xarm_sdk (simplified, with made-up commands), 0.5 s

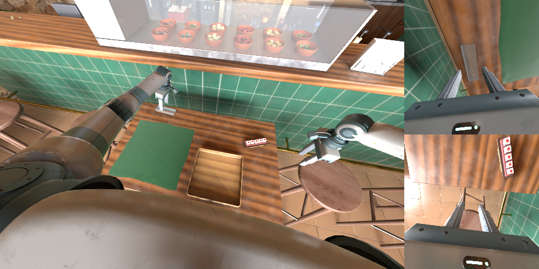R 475 -399 932, 0 0 -100, 100 -3 0, 44. L 728 433 849, 2 25 -97, -100 9 0, 64. Base. Camera 123 15 1543, 52 12 -85, 23 -97 0
right.set_servo_cartesian([474.9, -399.1, 931.9, -180.0, 0.0, 88.0])
right.set_gripper_position(291)
left.set_servo_cartesian([727.9, 432.7, 848.6, 179.7, 14.2, -95.2])
left.set_gripper_position(424)
base.move(0.0, 0.0, 0.0)

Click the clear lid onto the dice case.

right.set_servo_cartesian([474.9, -399.2, 931.8, -180.0, 0.0, 88.0])
left.set_servo_cartesian([728.1, 433.4, 805.6, 179.7, 14.3, -95.3])
